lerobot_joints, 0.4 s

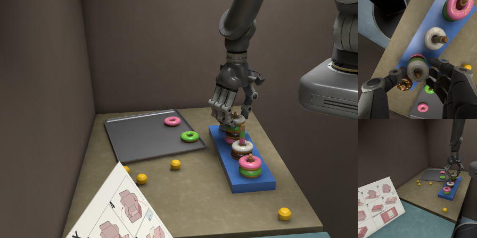R joints -77 30 -59 142 -117 -38 91, 361 125 122, 0 0 -100, 30 95 0, 54, tips 0 -39 176, 30 35 178, 0 39 178, -30 35 178. Torso joints 809. Camera -207 1144 629, 56 -72 -40, -80 -60 -3
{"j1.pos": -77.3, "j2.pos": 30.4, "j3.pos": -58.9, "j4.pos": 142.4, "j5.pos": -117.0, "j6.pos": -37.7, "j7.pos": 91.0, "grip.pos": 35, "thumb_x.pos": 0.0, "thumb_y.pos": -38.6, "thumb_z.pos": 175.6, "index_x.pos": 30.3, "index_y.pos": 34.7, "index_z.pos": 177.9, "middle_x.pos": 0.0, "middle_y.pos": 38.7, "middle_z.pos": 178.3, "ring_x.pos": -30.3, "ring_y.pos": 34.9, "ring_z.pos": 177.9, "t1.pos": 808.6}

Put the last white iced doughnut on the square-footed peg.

{"j1.pos": -76.7, "j2.pos": 30.5, "j3.pos": -58.3, "j4.pos": 142.5, "j5.pos": -116.4, "j6.pos": -37.3, "j7.pos": 90.2, "grip.pos": 38, "thumb_x.pos": 0.0, "thumb_y.pos": -40.9, "thumb_z.pos": 175.8, "index_x.pos": 30.3, "index_y.pos": 37.7, "index_z.pos": 177.9, "middle_x.pos": 0.0, "middle_y.pos": 41.7, "middle_z.pos": 178.4, "ring_x.pos": -30.3, "ring_y.pos": 37.9, "ring_z.pos": 177.9, "t1.pos": 808.6}
